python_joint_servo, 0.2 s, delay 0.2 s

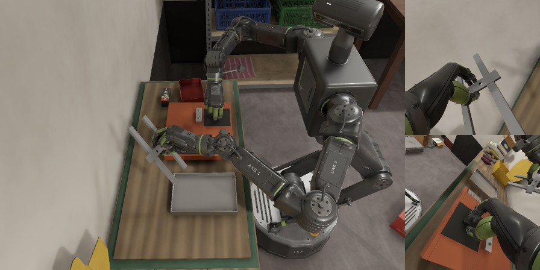R joints 81 40 -82 109 97 -58 -25, 421 -37 100, 5 2 -100, 2 100 2, 11, tips 15 31 124, 23 57 125, 6 57 124, -10 42 56, -22 42 51. L joints 73 64 -68 111 22 -33 39, 616 249 245, 76 4 -64, -57 50 -65, 19, tips 15 -30 124, 24 -64 125, 6 -63 125, -10 -43 56, -22 -42 51. Torso joints 352. Base. Camera 470 883 1012, 1 -66 -75, -100 2 -3
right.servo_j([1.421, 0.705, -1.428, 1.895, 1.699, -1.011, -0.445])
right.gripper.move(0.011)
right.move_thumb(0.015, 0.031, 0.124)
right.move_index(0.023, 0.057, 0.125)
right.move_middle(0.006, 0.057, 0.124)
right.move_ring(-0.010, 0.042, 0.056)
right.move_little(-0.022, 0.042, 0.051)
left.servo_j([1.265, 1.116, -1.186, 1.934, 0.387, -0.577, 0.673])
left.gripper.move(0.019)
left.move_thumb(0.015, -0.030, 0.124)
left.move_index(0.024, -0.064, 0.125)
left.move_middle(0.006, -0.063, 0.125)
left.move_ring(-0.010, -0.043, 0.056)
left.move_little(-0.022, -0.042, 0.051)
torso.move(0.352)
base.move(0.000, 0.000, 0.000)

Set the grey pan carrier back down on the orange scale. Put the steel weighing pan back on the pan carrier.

right.servo_j([1.460, 0.721, -1.389, 1.900, 1.728, -1.048, -0.449])
right.gripper.move(0.027)
right.move_thumb(0.015, 0.026, 0.124)
right.move_index(0.023, 0.068, 0.125)
right.move_middle(0.006, 0.068, 0.124)
right.move_ring(-0.010, 0.040, 0.062)
right.move_little(-0.021, 0.040, 0.056)
left.servo_j([1.293, 0.976, -1.183, 2.035, 0.438, -0.935, 0.751])
left.gripper.move(0.004)
left.move_thumb(0.017, -0.049, 0.118)
left.move_index(0.022, -0.055, 0.123)
left.move_middle(0.006, -0.054, 0.121)
left.move_little(-0.021, -0.041, 0.052)
